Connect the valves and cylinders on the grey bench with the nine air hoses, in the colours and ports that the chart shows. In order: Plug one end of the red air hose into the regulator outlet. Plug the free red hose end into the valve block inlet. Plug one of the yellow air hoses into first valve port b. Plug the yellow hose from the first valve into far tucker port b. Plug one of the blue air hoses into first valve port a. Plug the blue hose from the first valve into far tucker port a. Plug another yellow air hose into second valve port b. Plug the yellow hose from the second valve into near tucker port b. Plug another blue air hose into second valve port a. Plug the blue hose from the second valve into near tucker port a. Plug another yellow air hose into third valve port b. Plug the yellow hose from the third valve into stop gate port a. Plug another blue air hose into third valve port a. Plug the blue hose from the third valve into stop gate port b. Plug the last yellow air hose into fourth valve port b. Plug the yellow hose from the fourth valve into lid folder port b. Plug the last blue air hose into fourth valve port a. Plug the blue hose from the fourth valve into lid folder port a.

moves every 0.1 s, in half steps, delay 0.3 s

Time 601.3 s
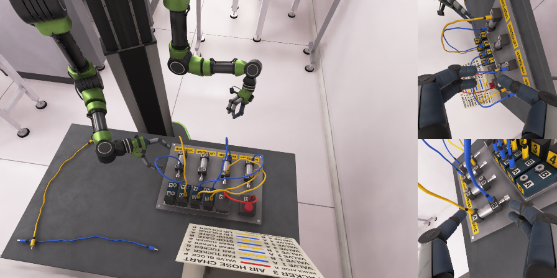C559 R456735367580559490460540417073t500454646i512545647m488544647e373693438 L533722414448538424540590517031t500524629i512476630m488476630e471693473

R507496513 B469546500
L507500511 B466550501
B466550501
B470544501
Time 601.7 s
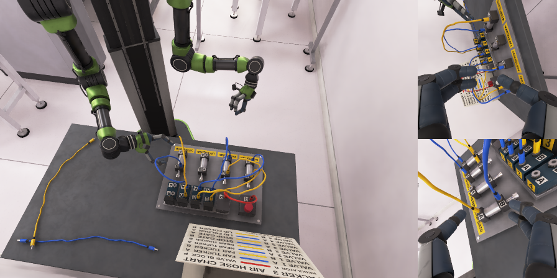C559 R462735378581558490461540417073t500454646i512545647m488544647e382693451 L539722424448538424541590517031t500524629i512476630m488476630e480693486

B476535500
B484523500
B493511500
hold
